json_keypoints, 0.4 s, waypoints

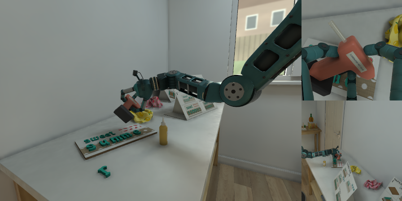R 724 76 147, 75 22 -62, -12 -88 -46, 48, tips 0 -31 139, 28 16 143, -29 17 144. Base. Camera 153 463 287, 72 -67 -19, -68 -73 -3
{"arm": {"points": [634.3, 50.3, 221.8, 728.6, 106.5, 162.6, 720.4, 46.5, 131.6], "thumb": [0.0, -30.8, 138.7], "index": [28.3, 16.4, 142.5], "middle": [-28.9, 16.7, 143.8]}, "base": [0.0, 0.0, 0.000]}

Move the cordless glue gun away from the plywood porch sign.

{"arm": {"points": [633.9, 49.9, 188.3, 727.4, 99.5, 125.8, 721.0, 52.8, 101.7], "thumb": [0.0, -23.6, 135.2], "index": [25.3, 8.3, 140.5], "middle": [-25.5, 8.4, 141.5]}}
